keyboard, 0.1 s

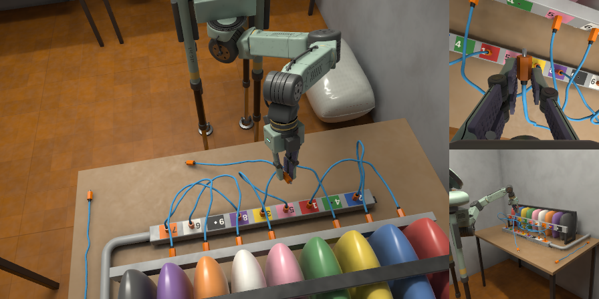R 114 800 431, 7 94 -33, -91 -7 -41, 17. Base. Camera 1078, -5 85 53, 100 5 0

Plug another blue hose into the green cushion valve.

> d14 f13 s16 i2 e3 x17
